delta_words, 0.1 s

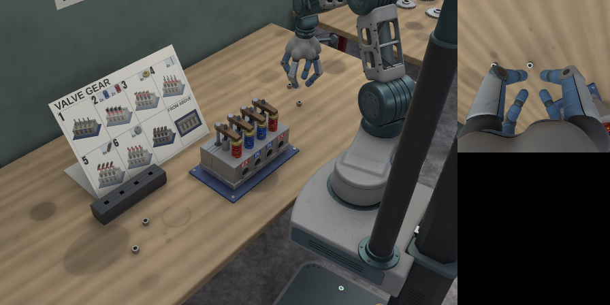R 227 881 1348, 0 100 -1, -56 -1 -83, 40, tips 0 -30 158, 30 0 158, 0 30 158, -30 0 158. Base. Camera 996, -1 67 75, 100 1 0

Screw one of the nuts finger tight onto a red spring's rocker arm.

R right 6 down 26 away 12 tipaway 1 ccw 3 open 1t500500500i499500500m500500500r500500500 B500500500
